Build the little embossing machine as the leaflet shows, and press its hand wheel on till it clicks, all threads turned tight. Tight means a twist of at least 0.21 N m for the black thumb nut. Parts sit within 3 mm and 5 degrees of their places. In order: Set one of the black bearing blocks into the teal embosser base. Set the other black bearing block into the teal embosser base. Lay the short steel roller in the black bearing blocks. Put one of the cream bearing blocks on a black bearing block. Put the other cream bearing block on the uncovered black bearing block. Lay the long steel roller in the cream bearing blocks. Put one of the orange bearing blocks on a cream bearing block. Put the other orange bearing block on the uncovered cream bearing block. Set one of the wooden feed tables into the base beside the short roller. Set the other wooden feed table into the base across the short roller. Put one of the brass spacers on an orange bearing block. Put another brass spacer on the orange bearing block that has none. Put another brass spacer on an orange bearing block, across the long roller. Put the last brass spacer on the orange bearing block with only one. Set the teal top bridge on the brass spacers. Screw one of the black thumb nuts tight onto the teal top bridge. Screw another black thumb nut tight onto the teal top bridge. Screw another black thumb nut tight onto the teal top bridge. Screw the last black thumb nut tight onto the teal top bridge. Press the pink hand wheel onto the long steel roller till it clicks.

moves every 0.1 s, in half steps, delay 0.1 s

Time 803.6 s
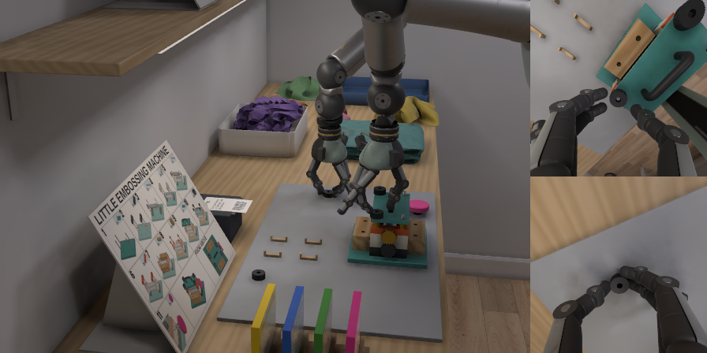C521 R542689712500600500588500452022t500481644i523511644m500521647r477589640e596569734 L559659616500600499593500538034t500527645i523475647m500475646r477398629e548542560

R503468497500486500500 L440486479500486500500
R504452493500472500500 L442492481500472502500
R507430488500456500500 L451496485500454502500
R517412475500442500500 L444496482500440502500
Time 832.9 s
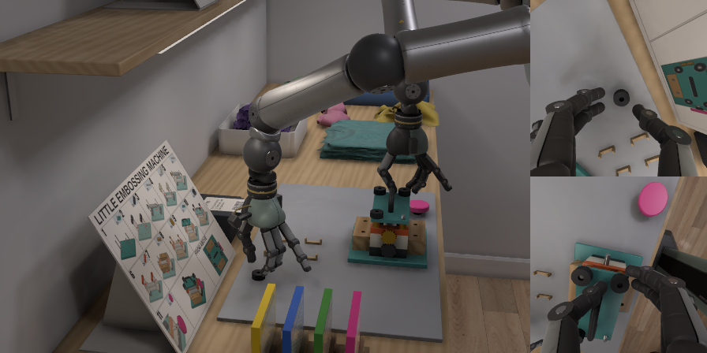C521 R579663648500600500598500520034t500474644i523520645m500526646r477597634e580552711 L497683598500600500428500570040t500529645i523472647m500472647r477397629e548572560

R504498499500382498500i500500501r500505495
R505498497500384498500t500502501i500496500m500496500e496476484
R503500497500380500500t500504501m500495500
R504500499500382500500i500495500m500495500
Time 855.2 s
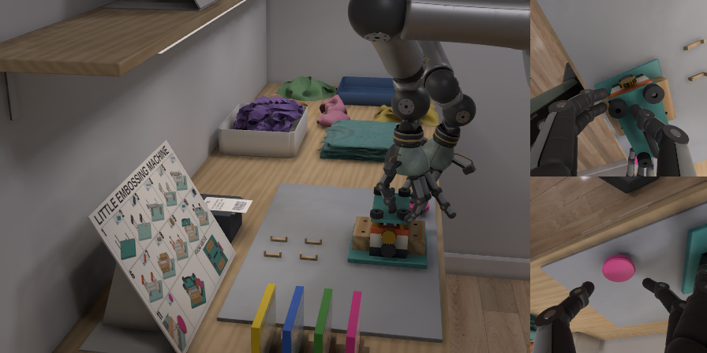C521 R596679682470594517452500413070t500455645i523603629m500543647r477601631e594575730 L572662615500600500422500562032t500525645i523476646m500476647r477401633e547550560

L503498495500380500500t500496500i500504500m500505500
L505498495500382500500e500520490
L503500497502382500500t500496500i500504500m500505500
L502500500502398500500t500496500i500504500m500500499e501514494
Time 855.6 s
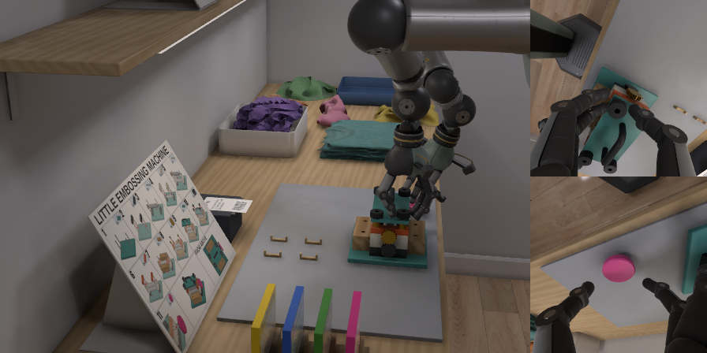C521 R596679682470594517452500413070t500455645i523603629m500543647r477601631e594575730 L572662614500600500406500467027t500523645i523479646m500478647r477402633e546555557

L500500500500480500500t500496500i500504500m500500499
L500500500498570500500t500498499i500501499m500504498r500496497
L500500500498610500500t500494498i500503499m500509498r500499499
L500498502500618500500t500491496i500506497m500512497r500503502e500480510
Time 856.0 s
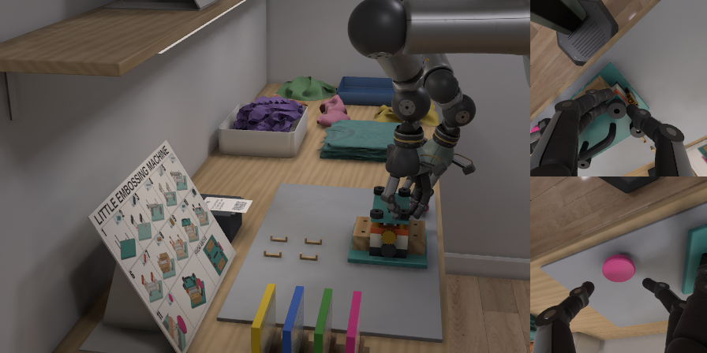C521 R596679682470594517452500413070t500455645i523603629m500543647r477601631e594575730 L572662614500600500412500452025t500520645i523483646m500477646r477401633e546556556

L500498502500620500500i500506498r500507505
L502498501500620500500t500490497m500512497r500506505e501478514
L502498501500618500500t500491497r500507505
L502498501500620500500r500507504e502474516
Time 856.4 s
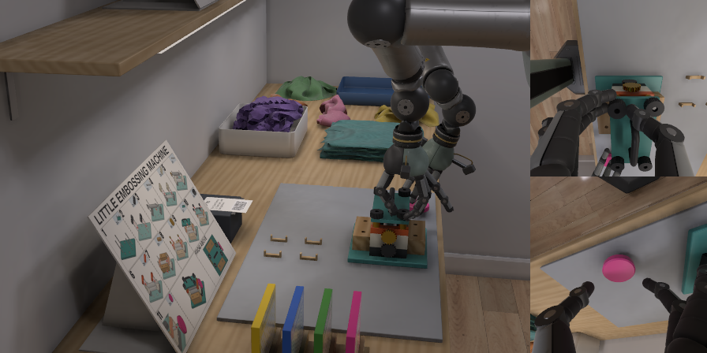C521 R596679682470594517452500413070t500455645i523603629m500543647r477601631e595575730 L572662615501600500404500527023t500519644i523488644m500478646r477405635e546551559

L504500501500620500500t500491497i500501500r500506504
L506500499500620500500m500513497r500507504
L506498499500618500500i500501500r500507504
L506498499500618500500t500493498m500510498r500504502e505474519
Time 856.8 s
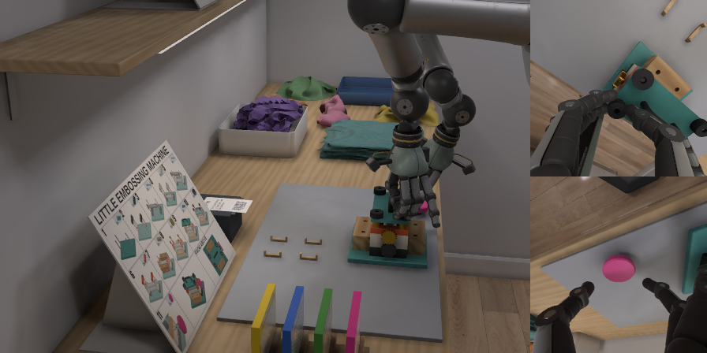C521 R596679682470594517451500413070t500455645i523603629m500543647r477601631e595575730 L572662616501600500472500596022t500519644i523489644m500479647r477413641e547546563

L506500499500620500500t500497499m500503499r500498499
L505498497500602500500t500500499i500499500m500499500r500495497
L503498497500520500500t500501500i500498500
L501500498500430500500m500499500
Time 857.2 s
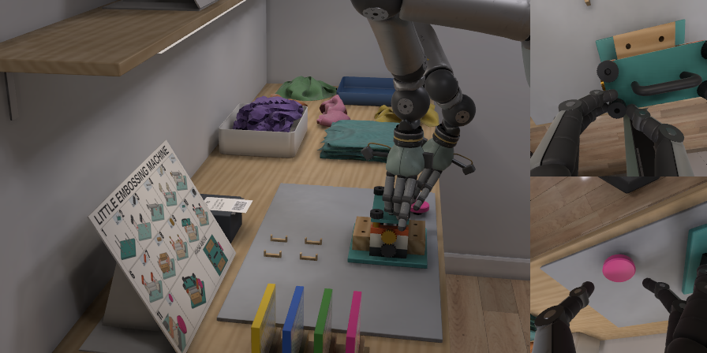C521 R596679682470594517451500413070t500455645i523603629m500543647r477601631e595575731 L573662616501600500553500585024t500519644i523490644m500478647r477415642e548541567

L500500498502390501500t500501500i500498500e496520482
L497498497502382501500t500503500i500496500m500497499
L497498497500382500500t500504499m500497499
L500498498500382500500e496520482
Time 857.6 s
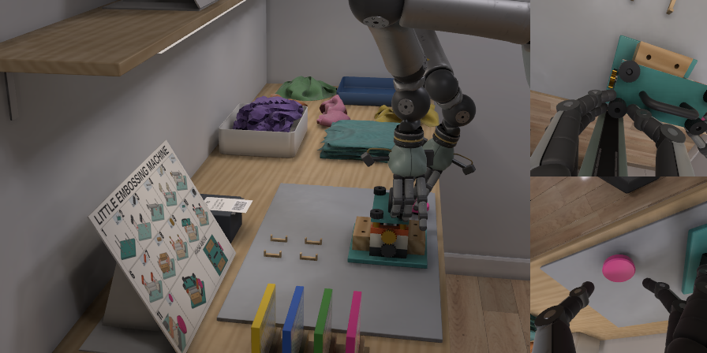C521 R596679682470594517452500413070t500455645i523603629m500543647r477601631e595575731 L572662616500600500488500599027t500521644i523487644m500476647r477412640e547545563

L500498498500382502500t500503500m500500501
L501500498500382500500i500498500m500501500r500499500
L501500496502382500500i500494502r500492495e499520486
L501498496502382501500t500501501i500496503m500502500r500486489
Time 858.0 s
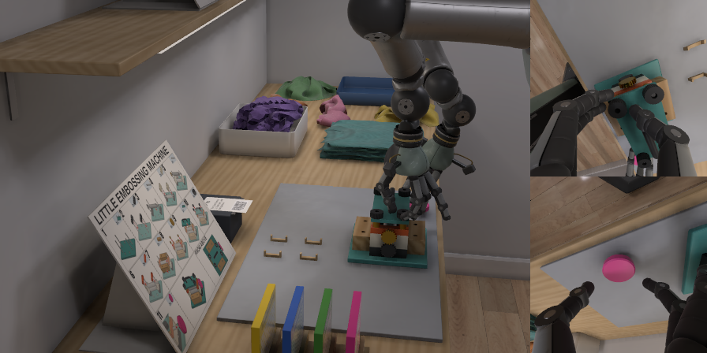C521 R596679682470594517452500413070t500455645i523603629m500543647r477601631e595575730 L572662615501600500415500553032t500524644i523484644m500474647r477412640e546551560

L503498497500382500500t500497501i500500503m500505500
L505500497500382500500m500505500r500492493
Re499498502 L503500497500382500500t500496500i500504500m500506499e500518490
L503500497502388500500t500495500m500501500
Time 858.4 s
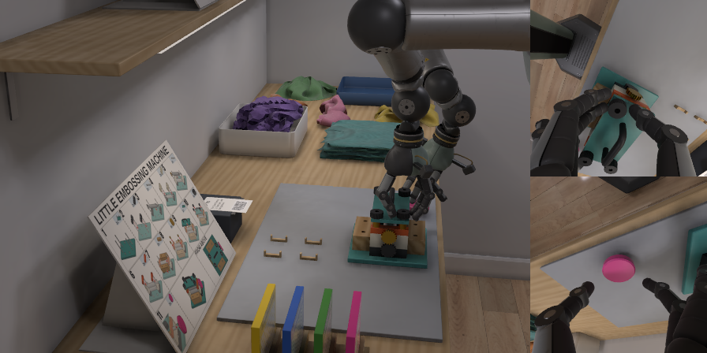C521 R596679682470594517451500413070t500455645i523603629m500543647r477601631e595574731 L572662615500600500402500478029t500524645i523481647m500477647r477400631e546555557

L501498498500432500500t500499500i500501500m500501500
L501498498500476500500t500497499i500503499m500504499r500501501
Lt500493498i500506498m500508498r500504504
Lt500490496i500509497m500511496r500506505
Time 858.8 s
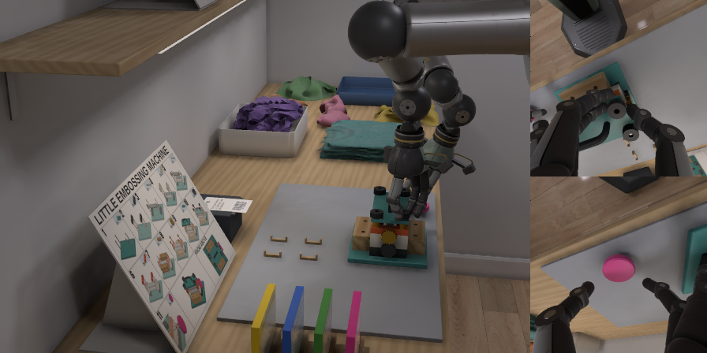C521 R596679682470594517452500413070t500455645i523603629m500543647r477601631e595574731 L572662614500600500435500424025t500521645i523484647m500477647r477398629e546558556

L500500500500508502500r500506505
L500500502500550502500t500490496i500505498m500512496r500506505
L499498502500594500500t500491497i500503499r500506505e500484508
L499498504498616500500r500507505
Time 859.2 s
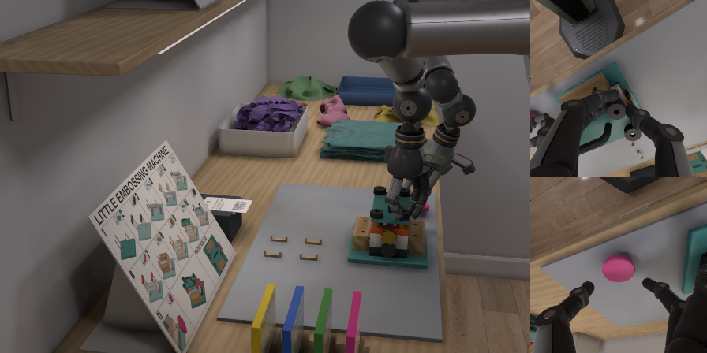C521 R596679682470594517452500413070t500455645i523603629m500543647r477601631e595574730 L572662614500600500424500435022t500518644i523492644m500478647r477404635e546557556

L499498504498620500500e500474518
L501498506500622500500
L503498505500618500500m500513497r500504502
L505500503500620500500r500505503
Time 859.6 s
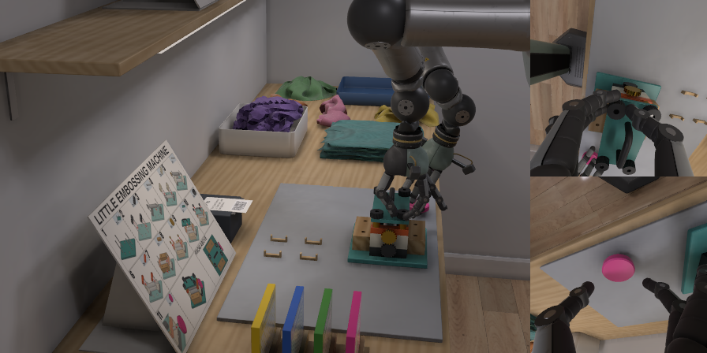C521 R596679682470594517452500413070t500455645i523603629m500543647r477601631e594575730 L572662615500600500401500516022t500518644i523494643m500478647r477411640e546552559

L505500503500620500500e502474518
L507498503500620500500r500505503
L507500503498620500500
L508500500498618500500
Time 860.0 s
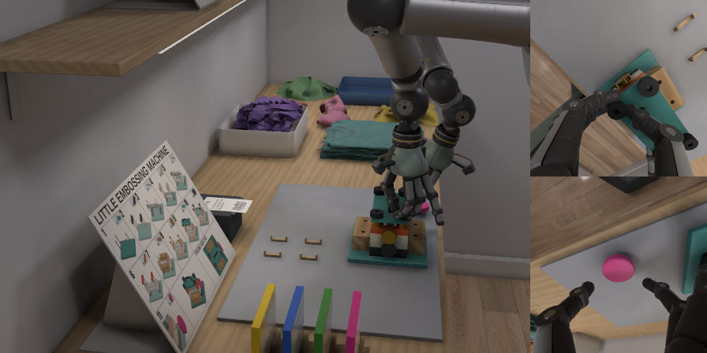C521 R596679682470594517451500413070t500455645i523603629m500543647r477601631e594575730 L571662615500600500442500581022t500518644i523494643m500478647r477415642e547547562

L508500500500618498500t500494498m500509497r500501500e504478518
L508500498500618498500t500498499m500503499r500499499e504476516
L507498496500602500500t500501500m500499500e506480517
L505500497500518500500i500499500
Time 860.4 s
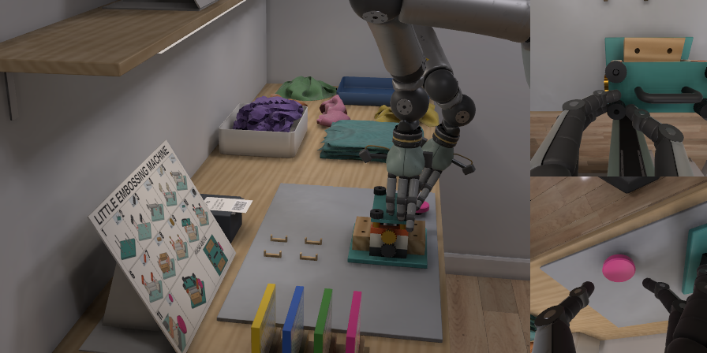C521 R596679682470594517452500413070t500455645i523603629m500543647r477601631e594575730 L572662616500600500538500593023t500518644i523494643m500478647r477418644e548542566

L503498497500430500500t500501500i500498500m500499500r500499500
L499498496502388500500t500501500
L499500496502382500500t500503500i500496500m500498500e495524479
L499500496500382500500t500506500i500491501m500496499r500494496
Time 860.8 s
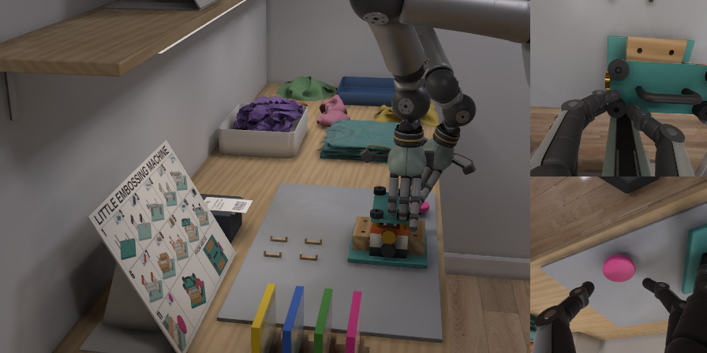C521 R596679682470594517452500413070t500455645i523603629m500543647r477601631e594575730 L572662616501600500511500599026t500520644i523493643m500476647r477416643e547544565

L500498498500384502500t500507500i500487502m500497499r500490493
L500498498500382502500t500506501i500488503m500499500r500489493e499524486
L498500499502382500500t500506501i500491502m500502500r500488491
L500500498502382500500t500502501r500491493e498522482
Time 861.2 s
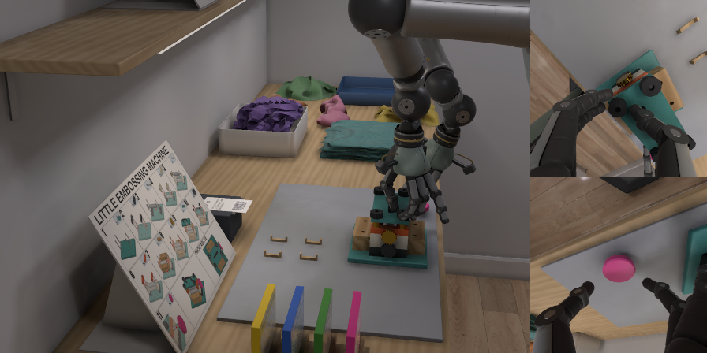C521 R596679682470594517452500413070t500455645i523603629m500543647r477601631e594575730 L572662615500600500429500570034t500525644i523481645m500473647r477408637e547549561

L501498496500382500500t500499500i500500501r500494494
L503498497500384500500t500495500i500503501m500504500e499520488
L505500497500380500500m500505500
L505498497500382500500t500495500i500505500m500505500e500518492
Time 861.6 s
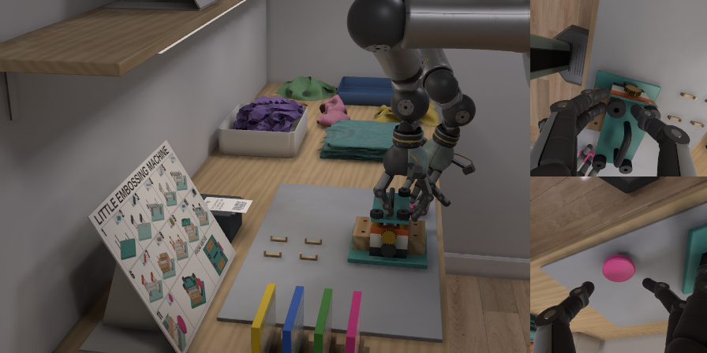C521 R596679682470594517452500413070t500455645i523603629m500543647r477601631e594575730 L572662615500600500401500489033t500526645i523478647m500475647r477402633e546554558

L503500497500400500500t500495500i500505500m500505500
L500500498500480502500t500495500m500500499
L500500498500570500500t500499500i500501500m500502500e499488506
L500500500500610500500t500496498i500503498m500506498r500497497
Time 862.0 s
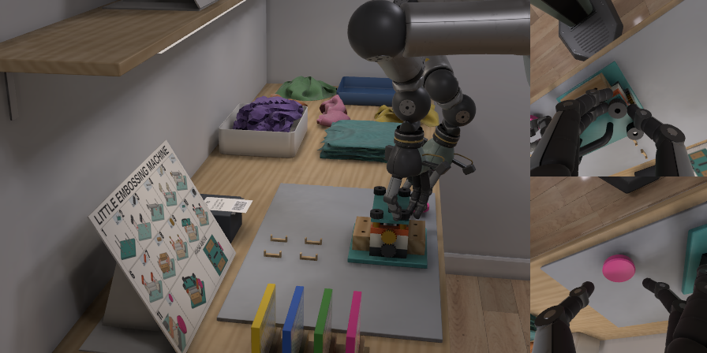C521 R596679682470594517451500413070t500455645i523603629m500543647r477601631e595575730 L572662615500600500423500436025t500521645i523483647m500478647r477402633e546557556

L500500502500618500500t500493497i500506497m500511497r500501500
L500500500500618500500t500490496i500507497m500512496r500503503e502476516
L500498502500618500500r500504503
L502498501498620500500i500504499m500512497r500504503
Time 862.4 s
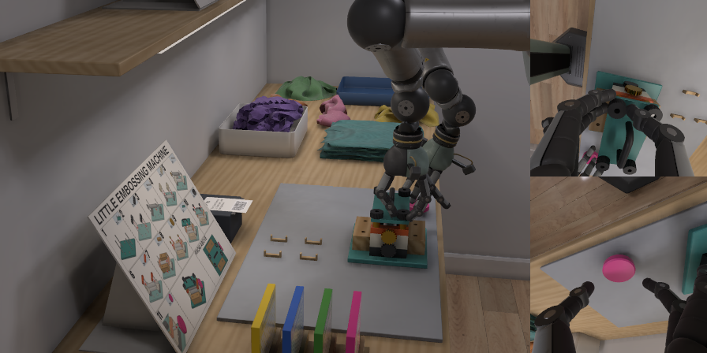C521 R596679682470594517451500413070t500455645i523603629m500543647r477601631e595575731 L572663615500600500401500516023t500519644i523488644m500478647r477405636e546552559

L502498501498620500500r500504503
L504498501500620500500r500504503
L504498499500618500500m500513496e503476514
L504498499500620500500
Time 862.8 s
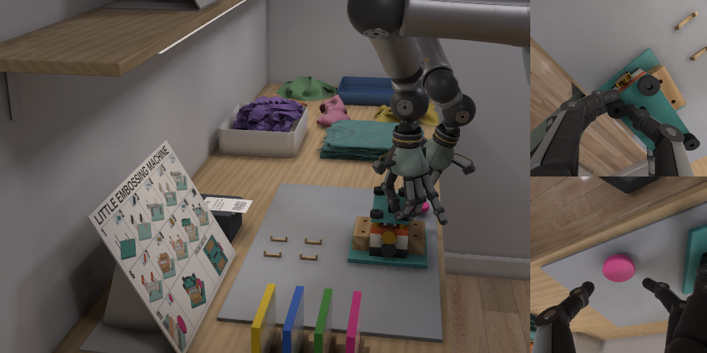C521 R596679682470594517452500413070t500455645i523603629m500543647r477601631e595575730 L572663616501600500451501587022t500518644i523492643m500478647r477409639e547548562

L504498499500620500500t500493498m500510497
L504498499500618500500t500498499m500503499r500499500e504474518
L503498497500600500500t500501500m500499500
L501498498500518500500i500499500
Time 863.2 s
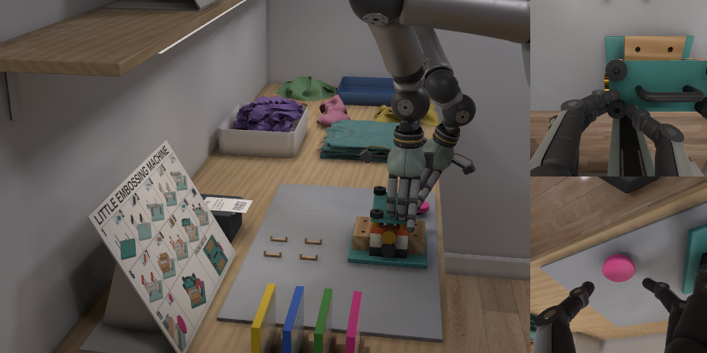C521 R596679682470594517452500413070t500455645i523603629m500543647r477601631e594575730 L573662616501600500538500593023t500519644i523492643m500478647r477411640e548543566

L501498498500432500500t500501500i500498500m500499500
L500498498502388500500m500499500e498522484
L498498499502380501500t500503500i500496500m500497500
L500498498500384500500t500504500i500496501m500496500
